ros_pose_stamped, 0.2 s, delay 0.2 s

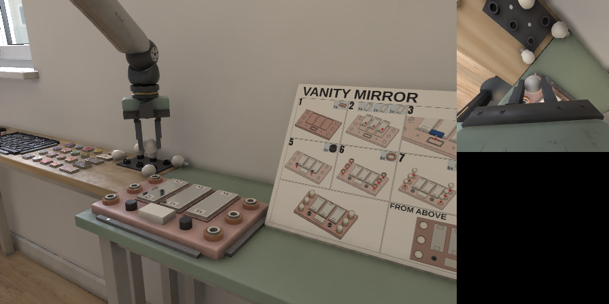R 396 459 824, 0 0 -100, 100 8 0, 33. Base. Camera 489 -390 1061, 12 95 -30, 99 -13 -1
pose: {position: {x: 0.3957, y: 0.4592, z: 0.8238}, orientation: {x: -0.678, y: -0.735, z: -0.001, w: 0.001}}
gripper: {position: 0.0333}
base: {forward: 0.0000, left: 0.0000, turn_left: 0.000}

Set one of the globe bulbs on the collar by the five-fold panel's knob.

pose: {position: {x: 0.4379, y: 0.3559, z: 0.8241}, orientation: {x: -0.421, y: -0.907, z: 0.002, w: -0.001}}
gripper: {position: 0.0278}
base: {forward: -0.0001, left: 0.0000, turn_left: 0.000}
